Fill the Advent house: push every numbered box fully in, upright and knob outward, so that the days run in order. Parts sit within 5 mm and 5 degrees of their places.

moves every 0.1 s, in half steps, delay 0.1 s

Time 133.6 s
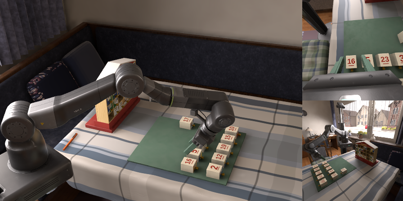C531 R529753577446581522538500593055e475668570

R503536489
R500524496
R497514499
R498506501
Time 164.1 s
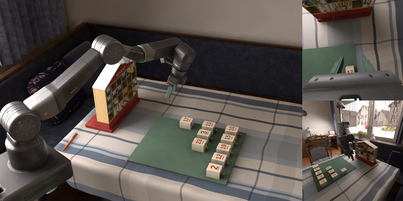C531 R515740666472595513542500591055e451657619

R568562441493502486500
R552564457493502488500
R534564471496500488500
R515552485497500490500
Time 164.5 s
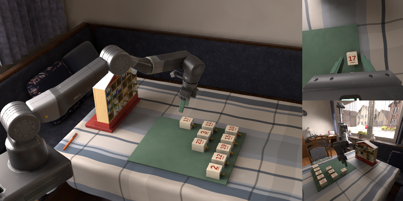C531 R529754655481598509542500591055e458667615

R505540493
R502526499
R499516498499500498500
R497506499
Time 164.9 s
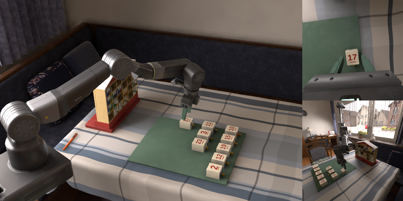C531 R531762654484598508542500591055e459672615

hold
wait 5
R496500502
hold
hold
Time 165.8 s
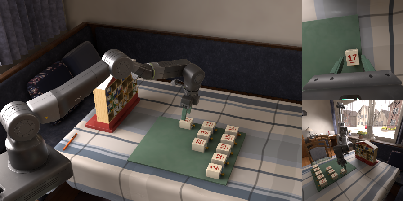C531 R530762654484599507542500591055e459672616

hold
R498516496500496500500
R500534496500492500500
R501548497
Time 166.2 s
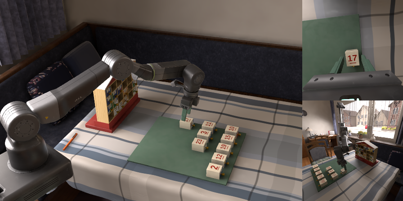C531 R530764654484598507540500591055e459673616

R499550498
R499540498
R497528499
R497514499
